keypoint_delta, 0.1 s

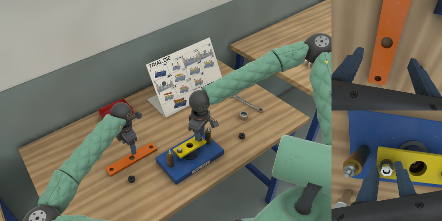R 84 1029 934, 0 100 0, -57 1 -82, 27. L -236 1050 908, 0 100 0, 57 0 -82, 74. Base. Camera 1147, -4 68 73, 100 7 0

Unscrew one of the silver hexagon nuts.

R501499500513501482483500517 L500500500500500500500500500 B500500500
